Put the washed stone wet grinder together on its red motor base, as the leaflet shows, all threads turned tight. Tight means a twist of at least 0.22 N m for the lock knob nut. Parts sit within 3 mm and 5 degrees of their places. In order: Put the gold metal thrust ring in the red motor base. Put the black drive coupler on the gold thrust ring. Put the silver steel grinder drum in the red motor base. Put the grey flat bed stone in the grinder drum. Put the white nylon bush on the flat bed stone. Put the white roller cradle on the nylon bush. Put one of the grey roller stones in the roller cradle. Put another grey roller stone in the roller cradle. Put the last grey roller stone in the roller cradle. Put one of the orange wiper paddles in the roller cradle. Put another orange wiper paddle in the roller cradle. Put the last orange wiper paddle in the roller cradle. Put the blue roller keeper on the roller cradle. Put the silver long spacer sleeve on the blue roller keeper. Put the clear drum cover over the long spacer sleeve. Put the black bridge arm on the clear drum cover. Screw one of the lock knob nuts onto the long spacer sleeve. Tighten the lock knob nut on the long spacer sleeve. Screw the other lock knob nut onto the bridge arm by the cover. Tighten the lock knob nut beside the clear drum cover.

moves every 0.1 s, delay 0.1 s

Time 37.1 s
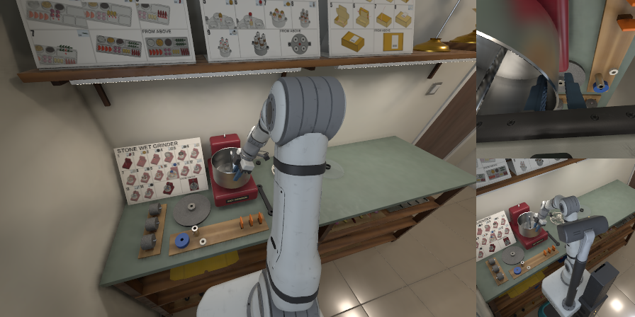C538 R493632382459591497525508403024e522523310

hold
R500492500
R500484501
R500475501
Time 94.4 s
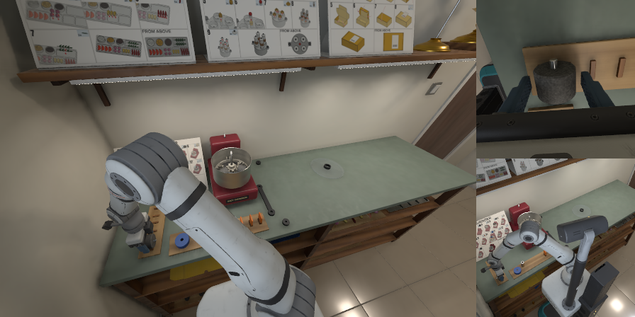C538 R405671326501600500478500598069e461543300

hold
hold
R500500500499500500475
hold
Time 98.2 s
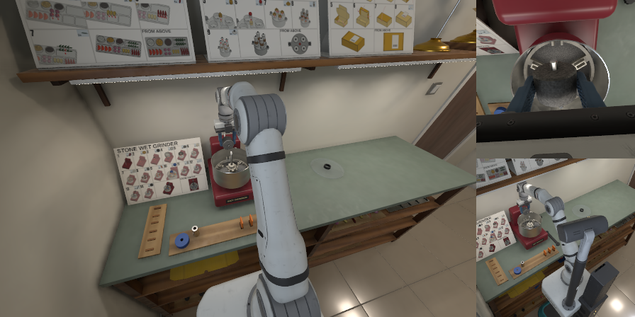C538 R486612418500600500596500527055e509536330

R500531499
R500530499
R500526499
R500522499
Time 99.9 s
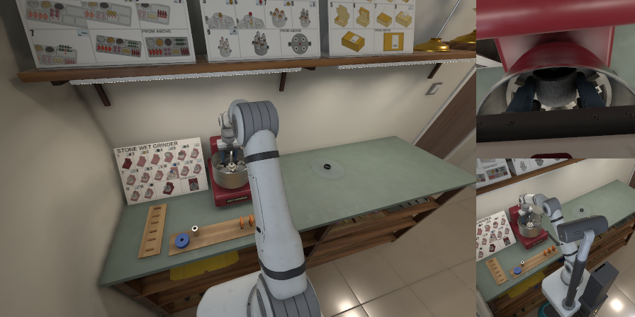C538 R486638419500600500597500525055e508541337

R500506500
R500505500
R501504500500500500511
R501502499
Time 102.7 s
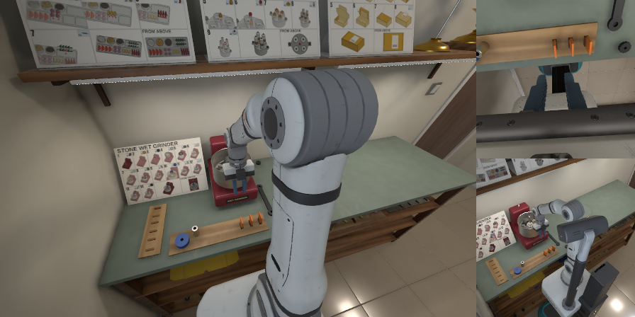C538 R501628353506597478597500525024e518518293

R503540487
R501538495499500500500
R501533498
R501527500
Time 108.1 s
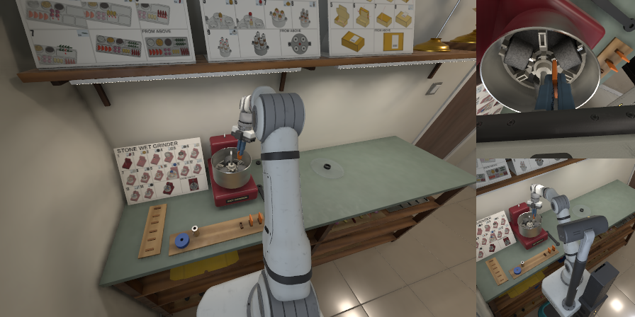C538 R500619409483597480575499434005e519535331

R499520514501505501500
R500515506
R501510502501501500500
R500506500
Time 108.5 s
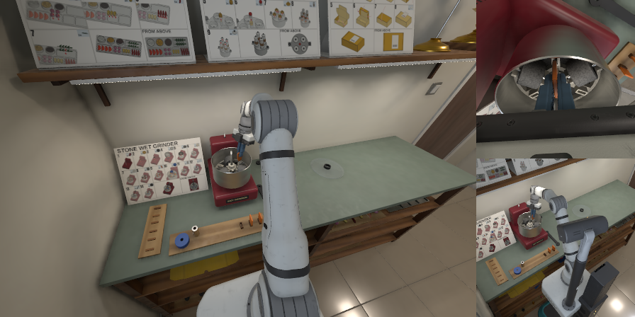C538 R500626415481597482571500429005e519541338

hold
hold
hold
hold
R501502500500501500500
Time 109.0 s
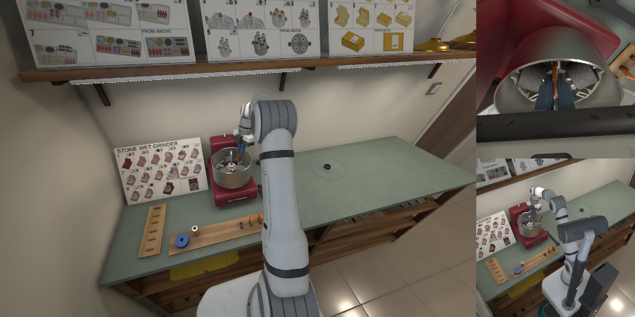C538 R500628415482597482571500429005e519541338

R501504500
R501505500500501500500
R500505500
R500505500
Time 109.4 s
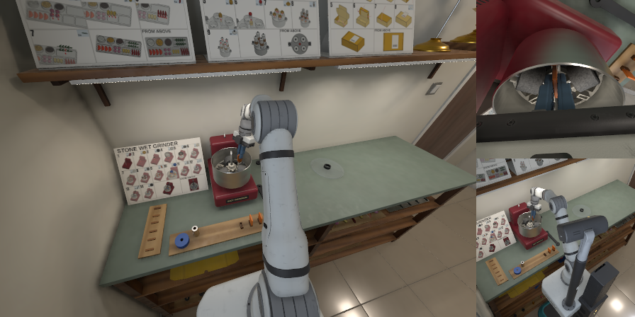C538 R500629415481597482570500428005e519541338

R500505500
R500505500
R500505500500499500500
R500505500
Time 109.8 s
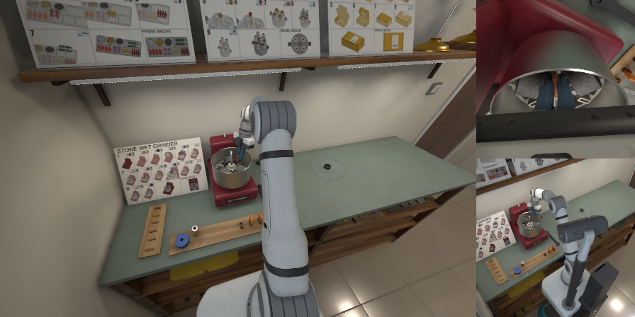C538 R500632415481597482570500428005e519542339

R500504500500499500511
R500503500
hold
hold
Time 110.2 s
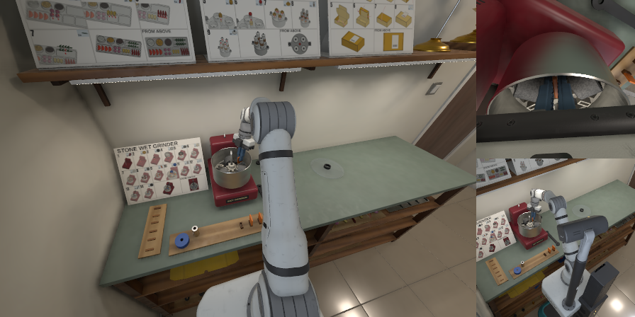C538 R500633415482597482571500429010e519543340

hold
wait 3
R500492500
R500483500
R500473499500498500500
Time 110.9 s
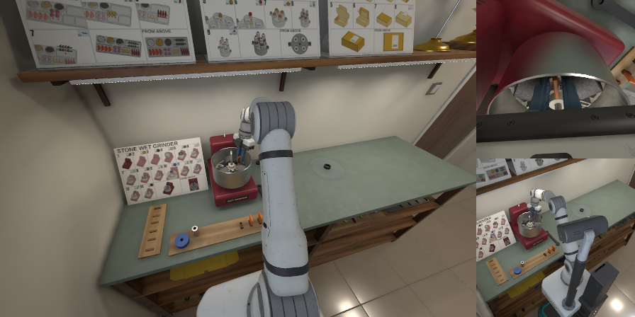C538 R500632415482597482571500429016e519542340

R502467494500495500508
R508467479500491500500
R514470462500486500500
R519482448500482500500
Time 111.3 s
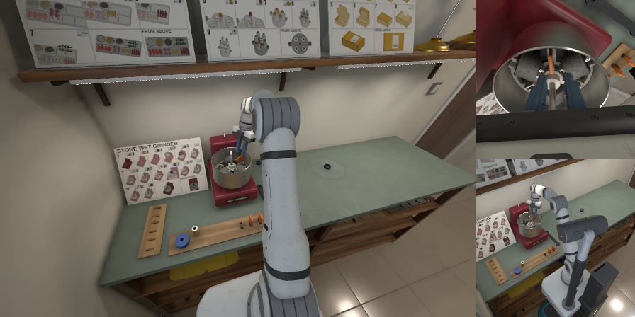C538 R502620411483597481576500435024e520537333

R521496442499479500500
R522510441499476500500
R522519442499475499500
R521528445499475499500
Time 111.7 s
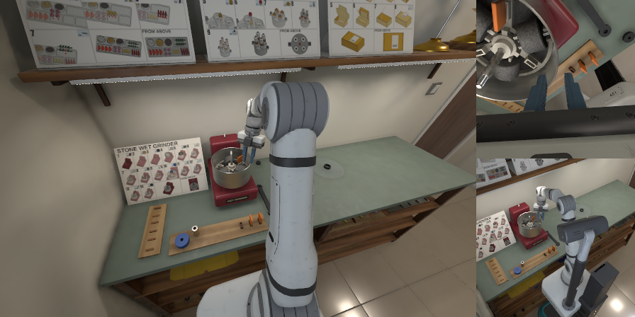C538 R510617388489597477592501461024e522525316

R520535448499475500500
R518540452500476500500
R516541456500478499500
R513542463500481499500
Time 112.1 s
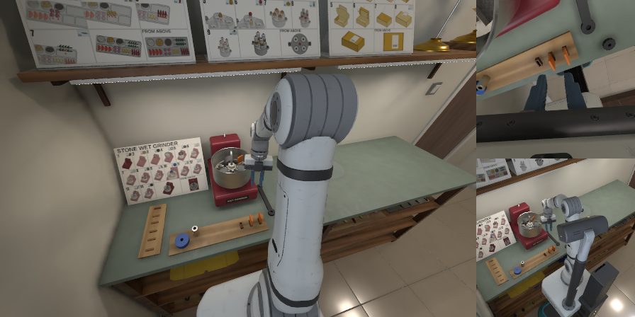C538 R519632365499597474600500497024e523521305

R511541472500484500500
R507536483499489500500
R503529491500493500500
R501521496500496500500
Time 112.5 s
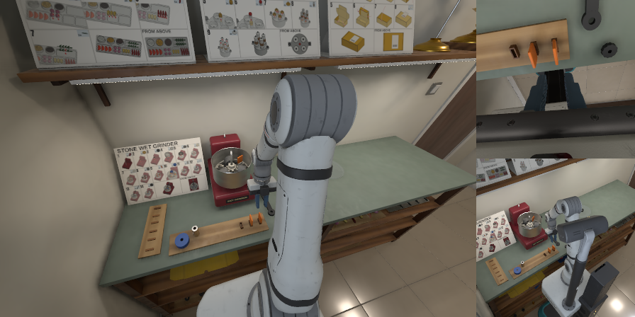C538 R523649353505597475598500520024e523522308

R501513498
R500506500
hold
hold
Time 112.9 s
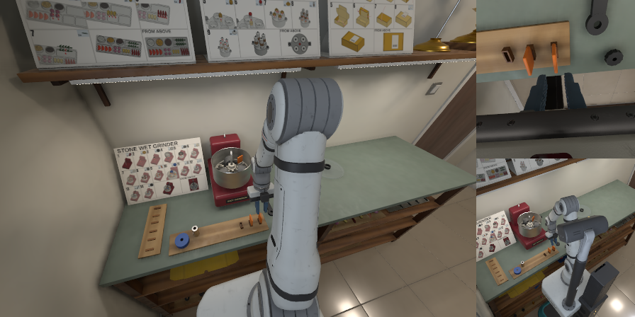C538 R524656352506597475597500524024e523524312

hold
R501505500
R501511500
R500515500500499499500
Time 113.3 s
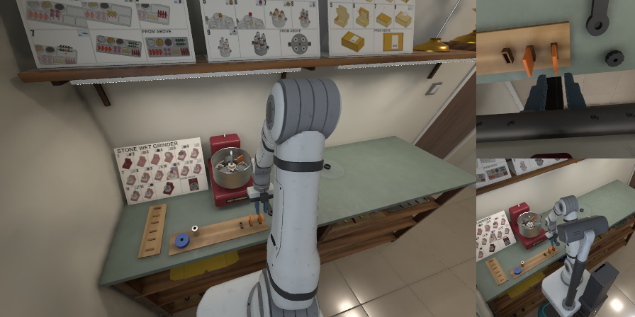C538 R524657352506597475597500524024e523524313

R500517500
R500518500
R501517500
R501514500
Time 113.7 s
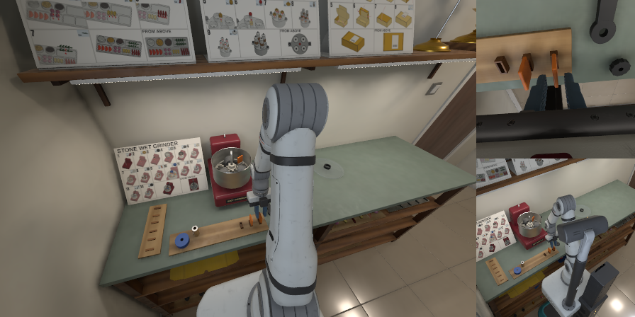C538 R524665352507596475597499525024e522527319

R500510499
R500506500
R500503500
hold
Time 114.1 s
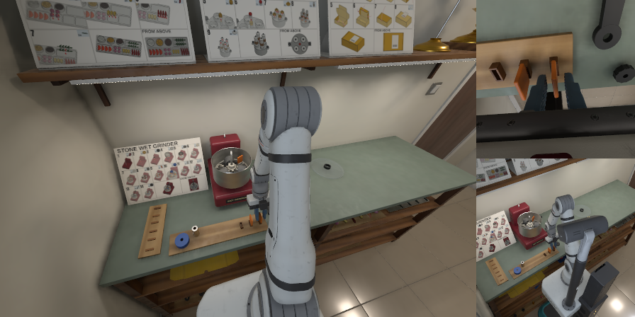C538 R524669352507596475597499525024e522530324

hold
R500500500500500500476
hold
hold
hold
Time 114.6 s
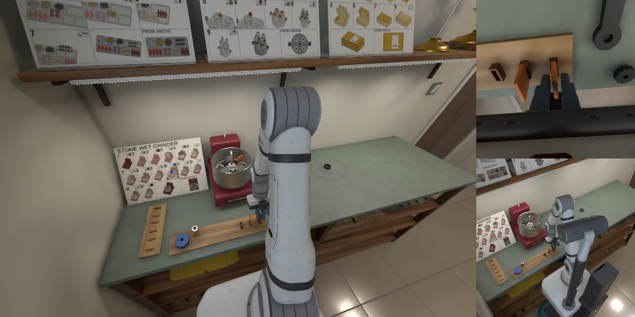C538 R524669352507597475597499525010e522530324

hold
hold
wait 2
R500494500
R500487500
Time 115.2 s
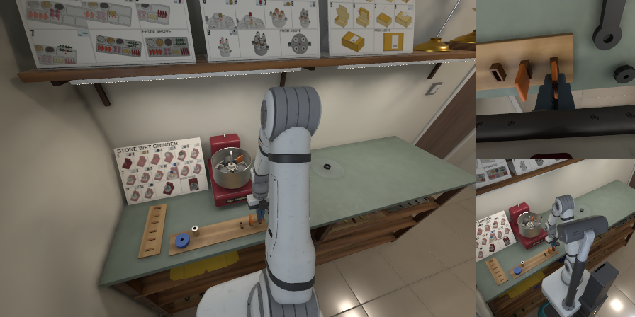C538 R524669352507596475597500525005e522530324

R500479500
R500473500
R500468500
R500464500500499500500
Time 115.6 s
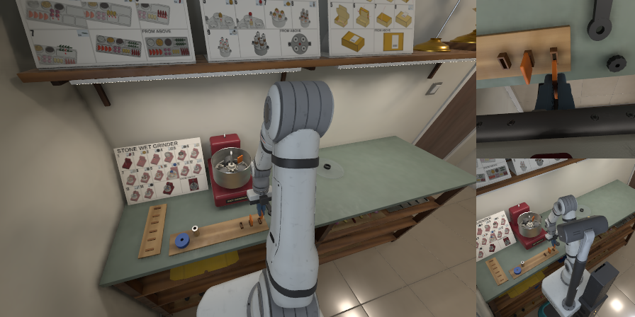C538 R524659352507597475597499525005e523526316

R498459502500495500500
R496455506499491500500
R490451512499488500500
R485449519500485500500
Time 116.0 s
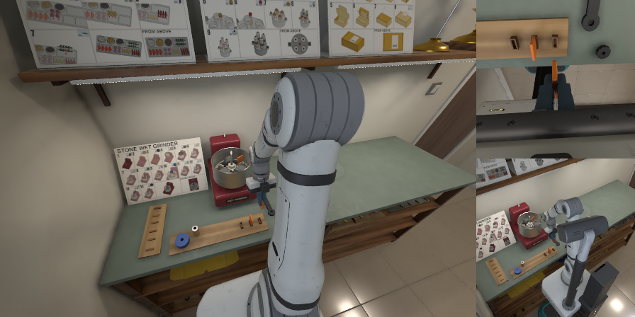C538 R523640354509597476594500534005e523520303

R478451526500482500500
R473456532499481500500
R469462538499480500500
R467466541500479500500
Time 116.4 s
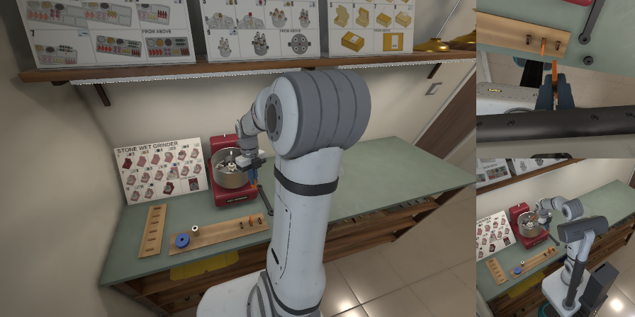C538 R513620365515596479582500557005e520518297

R464472543500478500500
R462478545500478500500
R461487547500479500500
R460494548500480501500
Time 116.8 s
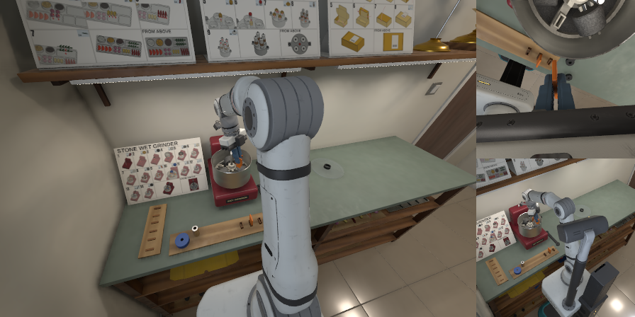C538 R497608384522596485559500580005e514522307

R462502545500482501500
R466510541501484500500
R471518535501486500500
R477524528500489500500
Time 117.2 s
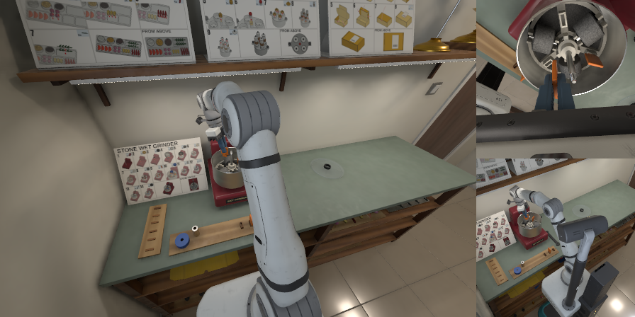C538 R482609402525596490537500593005e504532323

R486529518500492501500
R493531509501494501500
R498527502
R499523500
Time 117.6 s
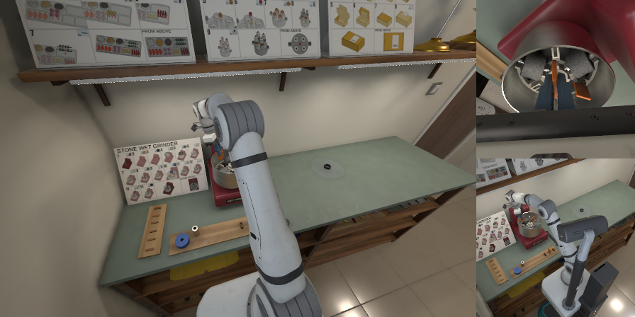C538 R476621409525597493526500596005e498539331

R500517500500500500500
R500510500
R500504500
hold
